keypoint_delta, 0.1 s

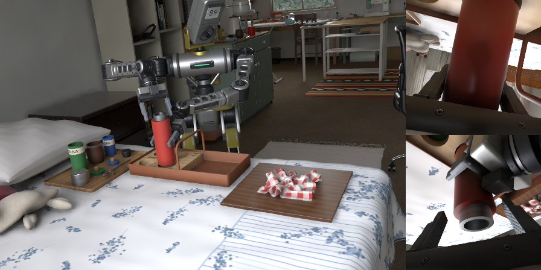R -220 398 1551, 19 88 -43, 92 0 40, 90. L -220 501 1521, -41 41 -81, 89 0 -45, 70. Base. Camera 641, -3 30 95, 99 11 0

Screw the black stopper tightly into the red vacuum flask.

R478474524511507504498508528 L500499500491500505509500496 B500500500
